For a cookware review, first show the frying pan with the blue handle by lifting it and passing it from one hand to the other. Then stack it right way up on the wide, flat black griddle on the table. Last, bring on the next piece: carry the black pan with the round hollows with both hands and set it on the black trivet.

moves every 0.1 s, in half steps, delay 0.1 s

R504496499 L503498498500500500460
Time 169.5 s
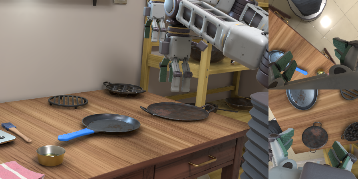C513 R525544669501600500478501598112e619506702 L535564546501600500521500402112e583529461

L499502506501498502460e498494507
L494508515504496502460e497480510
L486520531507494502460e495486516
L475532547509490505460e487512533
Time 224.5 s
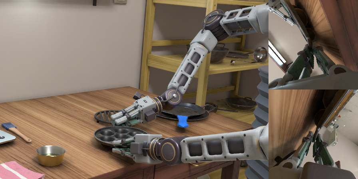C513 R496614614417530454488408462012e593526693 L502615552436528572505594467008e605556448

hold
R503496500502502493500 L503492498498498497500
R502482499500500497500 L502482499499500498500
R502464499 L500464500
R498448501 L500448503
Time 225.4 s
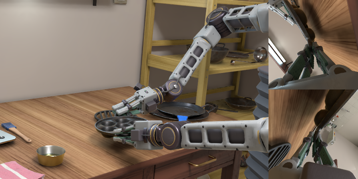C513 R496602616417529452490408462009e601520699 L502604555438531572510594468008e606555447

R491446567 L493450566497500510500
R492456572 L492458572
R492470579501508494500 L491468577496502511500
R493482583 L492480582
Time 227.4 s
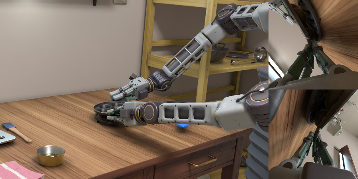C513 R490608679415527454491408463009e609519702 L493610617439529574506595468008e594562505

R497506500
hold
hold
R497508500503506488511 L504506499497502502512
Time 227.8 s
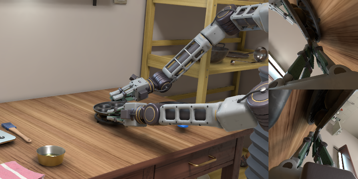C513 R491608679415526454492407463009e608519702 L493610617438528574505595468008e595562505

hold
R497510500
R500498497 L504498499
R504496499502502496514 L508498497498500501514
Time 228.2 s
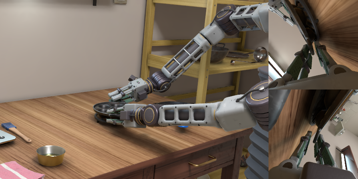C513 R490610679415530456487408462020e608519702 L493612617439529574504594467020e594562506

R504498499502502499500
hold
L503496498
R507494500 L506496495
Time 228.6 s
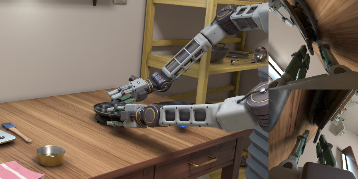C513 R490610679415531457486409462034e609519702 L493612617439529574504594466034e595562506

R515490503 L513492490
R526484511 L523486477
R539478518 L533480464
R549464521 L542472453e538546441
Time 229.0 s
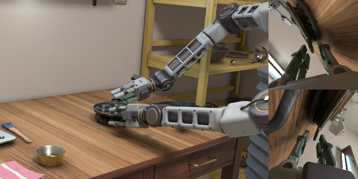C513 R495608682415531457486409462034e613516704 L497610613439529573504594466034e599568499

R549450518 L549464445e543546434
R541442504504502495500e564472514 L552456437e545538430
R537444482512504486500 L554452433e547532426
R536450458520506480515 L554454436500500500536
